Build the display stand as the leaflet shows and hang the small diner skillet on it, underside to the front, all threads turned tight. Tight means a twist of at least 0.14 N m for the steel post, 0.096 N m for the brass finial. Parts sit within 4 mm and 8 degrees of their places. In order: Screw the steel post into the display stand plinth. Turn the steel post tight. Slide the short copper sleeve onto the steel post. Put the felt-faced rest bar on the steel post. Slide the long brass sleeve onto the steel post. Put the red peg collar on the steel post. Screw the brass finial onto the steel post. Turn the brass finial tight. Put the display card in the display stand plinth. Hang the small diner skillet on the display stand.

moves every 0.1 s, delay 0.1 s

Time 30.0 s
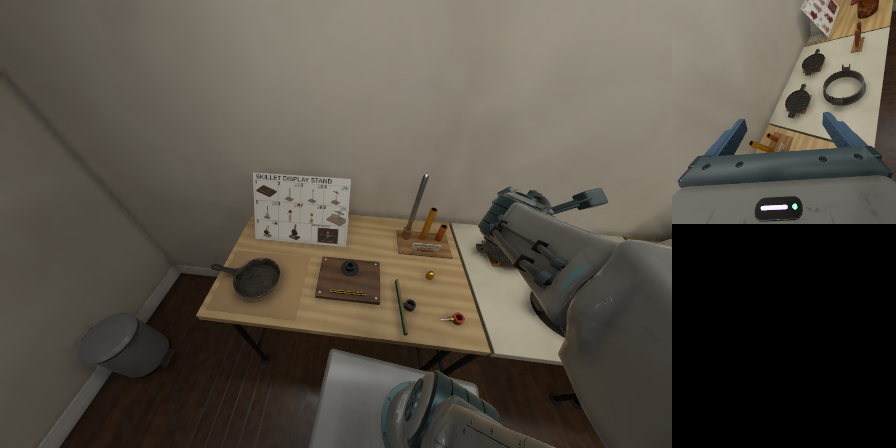C546 R602587337570549551533542415110e525524234

hold
B505500500
B517500500
B530500500
B535500500
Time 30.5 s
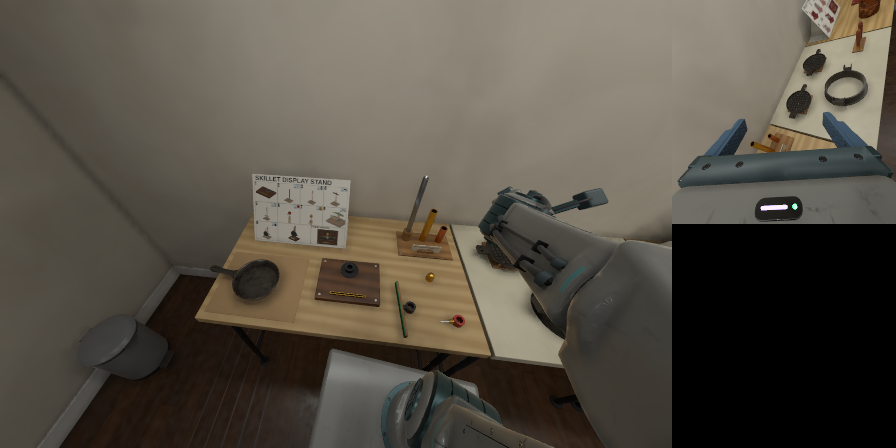C546 R602587337570549552533542415110e525524235

B527500500
hold
hold
hold
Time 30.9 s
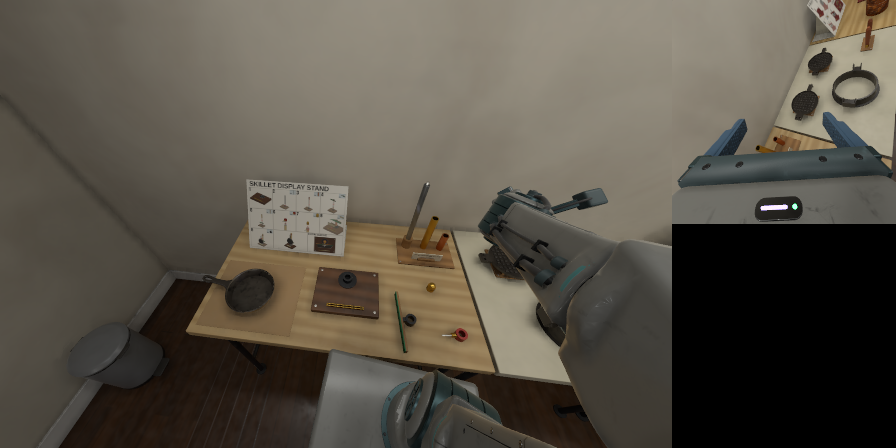C546 R602587337570549551533541415110e525524234

hold
hold
hold
hold
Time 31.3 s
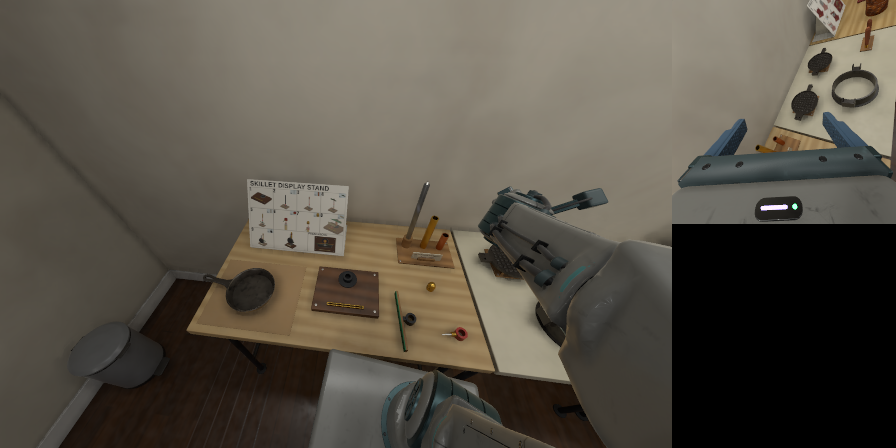C546 R602587337570549551533542415110e525524234

hold
R498503508501503505460
R495507516502507510460
R492512527504512516460
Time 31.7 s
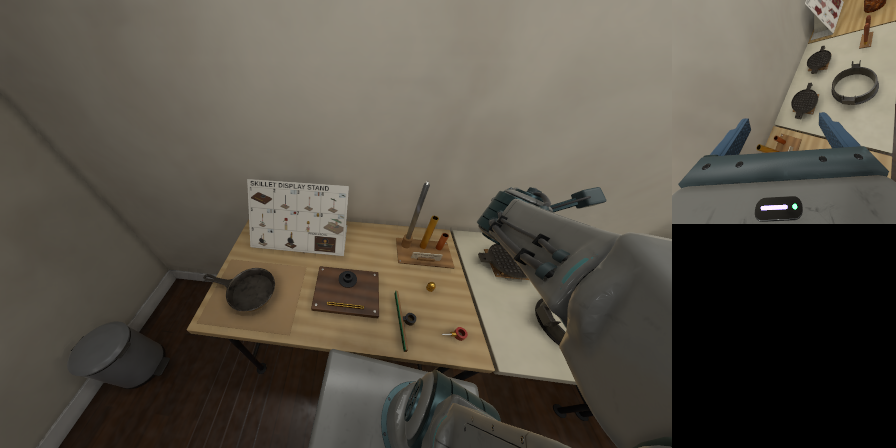C546 R601588340569553549526545415070e528523238

R490515533505515521480
R488517537505517523500
R487517538505517524500
R486517538505516524500
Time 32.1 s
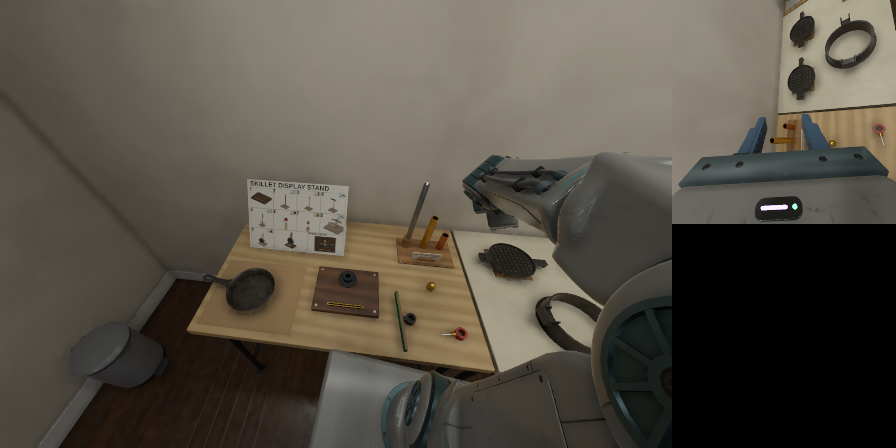C546 R597594354560570539492553416050e538521253

R486516537505516523500
R487516537505516523500
R486515538505517523500
R486515538505517524500
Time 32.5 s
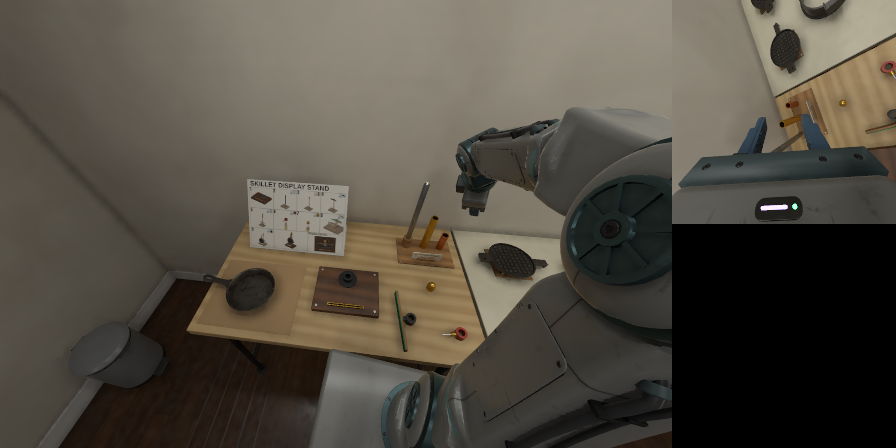C546 R591601369543585532456550426050e547522270

R486515538506516524500
R487515539506516523500
R486514539506516523500
R485513539505516523500
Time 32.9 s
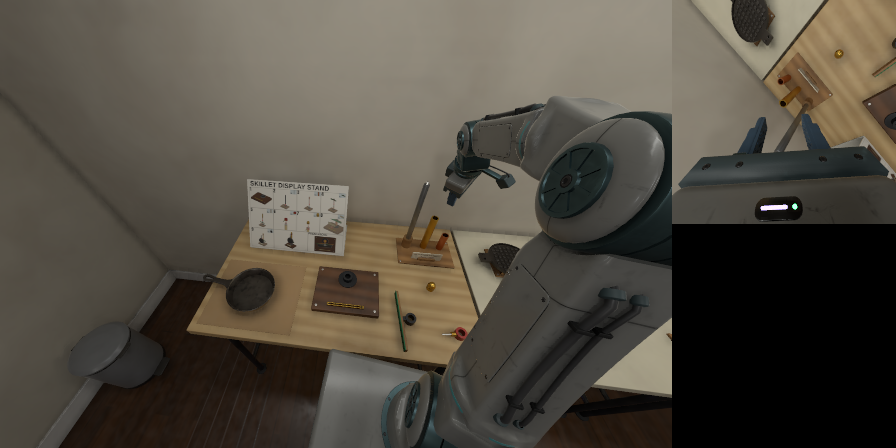C546 R585607385520593531426535443050e554527285

R485513539505517524500
R486513539506517524500
R487512538506516522500
R490509531505513518500
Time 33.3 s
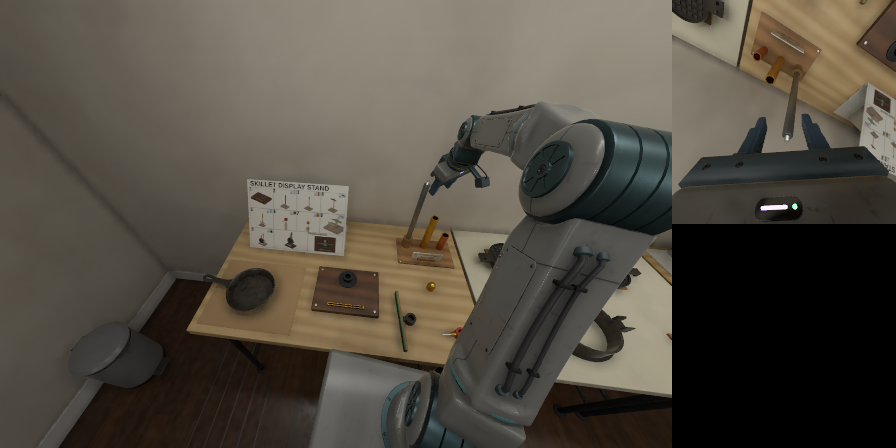C546 R579612400498593536407511465050e562534297

R492507523504509513500
R496504512502505508500
hold
hold
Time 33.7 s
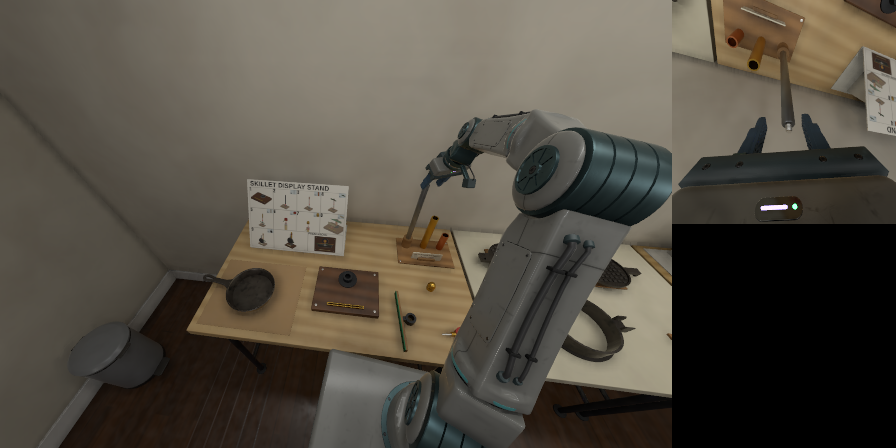C546 R577614407489591539404499474050e565537301

hold
hold
R497511504500500500486
R495522508
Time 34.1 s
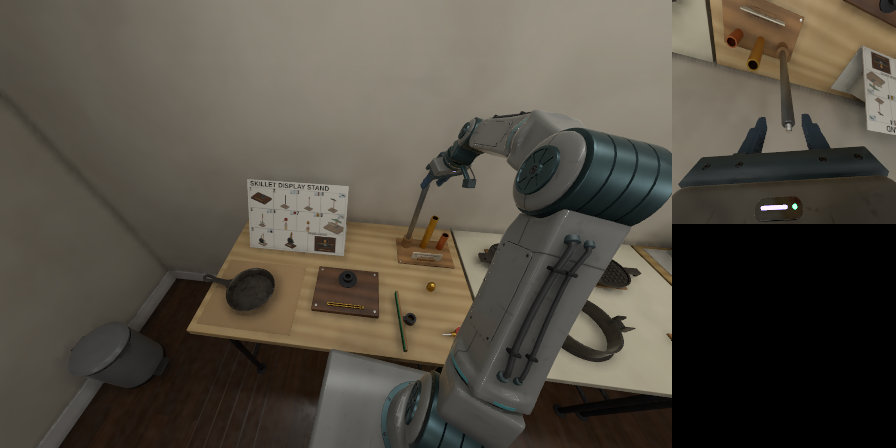C546 R576615407489591539404499474048e565537302

R493529510
R494526509
R496516505
hold
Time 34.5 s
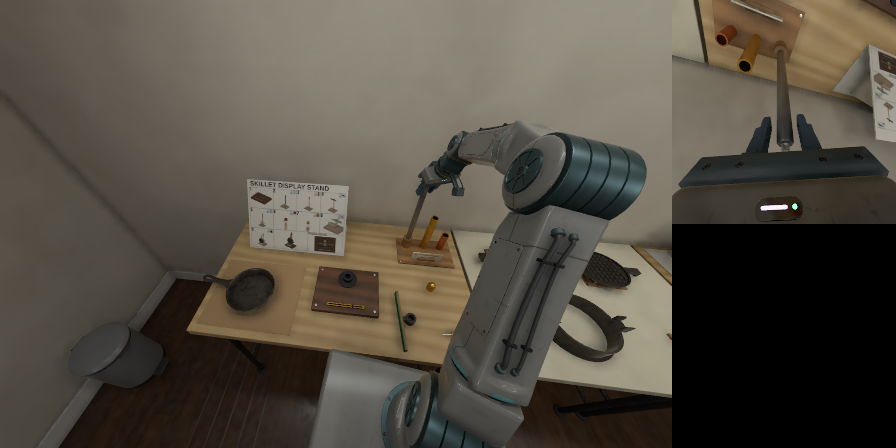C546 R574625411489591539404499473036e566541307

hold
R500499499500500500464
hold
hold
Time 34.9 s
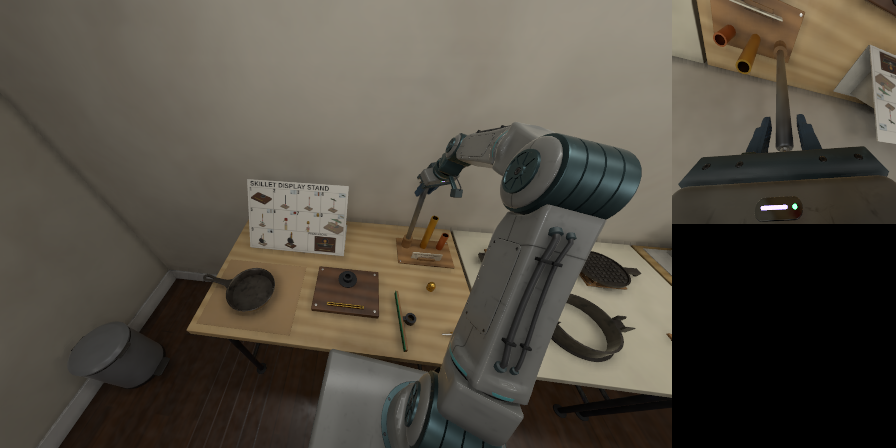C546 R574625411489591539404499473020e566541307

hold
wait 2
R500492500
R500484500
R500474500
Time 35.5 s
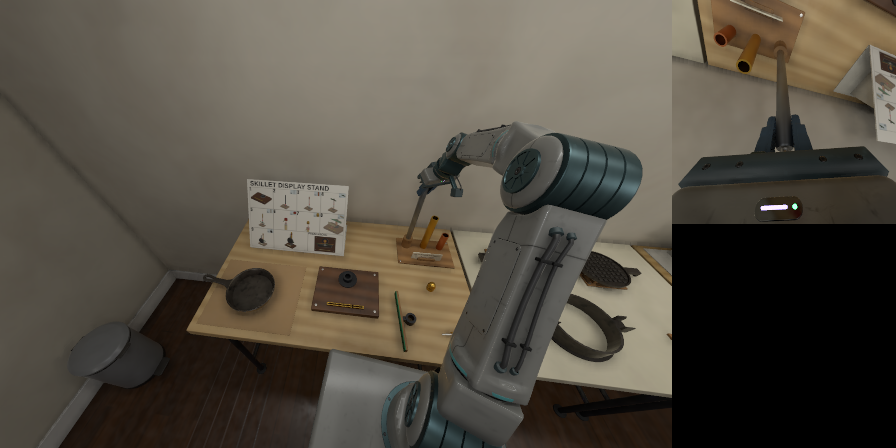C546 R574623411489592539404499473021e566540306

R500470499
R500468499
R498468499
R489470493501502500500
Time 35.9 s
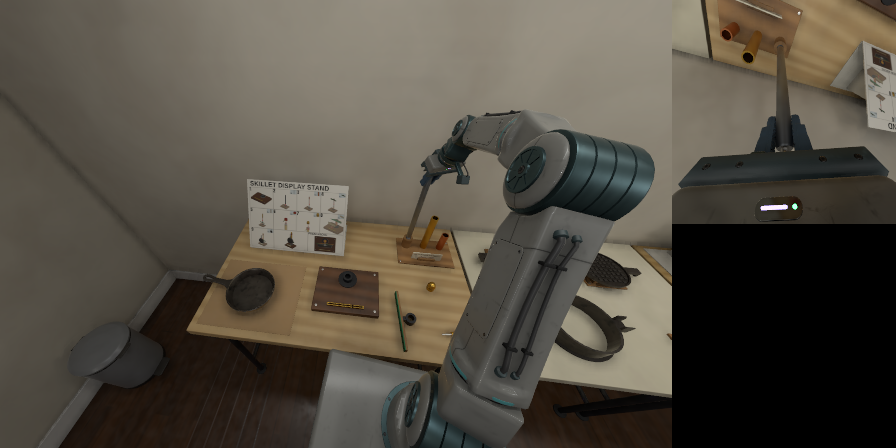C546 R574612410489592539404499473021e564538304

R478475485501504500500
R464486476501507500500
R457497470499508500500
R453504468499509500500
